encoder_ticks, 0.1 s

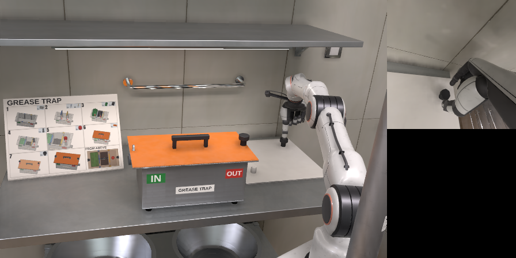R joints 38 63 37 -25 52 6, 746 -550 79, 0 0 -100, 62 -78 0, 31, tips 21 30 177, 22 103 178, 9 62 106, -14 57 94, -31 55 84. Torso joints 518. Base. Camera -352 786 761, 74 -55 -38, -58 -81 5
2481,2762,2473,1762,2637,2112,31,21,30,177,22,103,178,9,62,106,-14,57,94,-31,55,84,518,0,0,2048

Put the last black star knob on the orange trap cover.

2481,2760,2506,1765,2592,2137,29,22,32,177,22,102,178,9,62,106,-15,56,93,-30,56,84,518,0,0,2048
